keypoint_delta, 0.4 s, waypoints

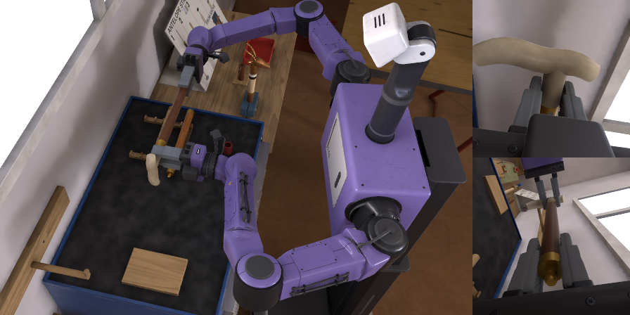R -89 1007 1002, -21 -1 -98, -4 -100 1, 23. L -141 1006 760, -98 2 21, -2 -100 0, 25. Base. Camera 1237, 5 80 60, 100 -6 0

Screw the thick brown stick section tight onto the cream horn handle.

R500500500500491499500509499 L501500500500484500499514500 B500500500
